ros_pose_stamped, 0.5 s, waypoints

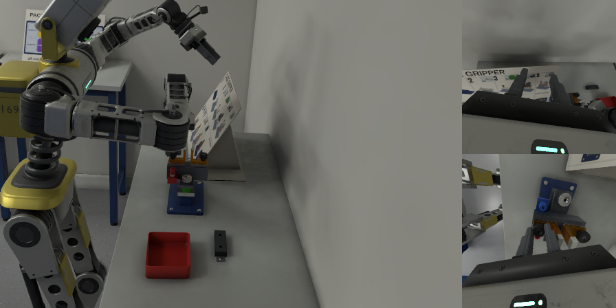R 348 55 161, 0 0 -100, 92 39 0, 23. L 462 297 390, 75 -18 -64, -24 -97 0, 45. Base. Camera 391 -1369 821, 8 90 -42, 100 -5 8
right_pose: {position: {x: 0.3478, y: 0.0555, z: 0.1606}, orientation: {x: -0.554, y: -0.832, z: 0.002, w: 0.000}}
right_gripper: {position: 0.0228}
left_pose: {position: {x: 0.4616, y: 0.2970, z: 0.3897}, orientation: {x: 0.899, y: -0.111, z: 0.421, w: 0.051}}
left_gripper: {position: 0.0454}
base: {forward: 0.0000, left: 0.0000, turn_left: 0.000}

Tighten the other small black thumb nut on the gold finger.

right_pose: {position: {x: 0.3478, y: 0.0556, z: 0.1606}, orientation: {x: -0.574, y: -0.819, z: 0.002, w: 0.000}}
right_gripper: {position: 0.0378}
left_pose: {position: {x: 0.4618, y: 0.2967, z: 0.3899}, orientation: {x: 0.899, y: -0.111, z: 0.421, w: 0.051}}
